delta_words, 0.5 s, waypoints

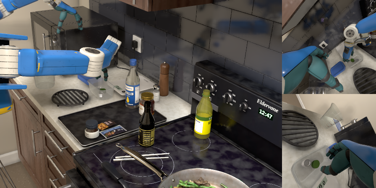R -178 770 1749, 17 98 13, -78 5 62, 38, tips 15 21 125, 21 73 125, 4 73 125. L -321 522 1739, 0 100 0, -79 0 -61, 96, tips 15 12 123, 21 -106 124, 4 -106 125. Camera 855, 1 44 90, 100 -3 0

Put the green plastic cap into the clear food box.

R left 46 up 70 near 32 tipaway 0 open 11t500494500i500506500m500506500 L right 0 tipaway 0
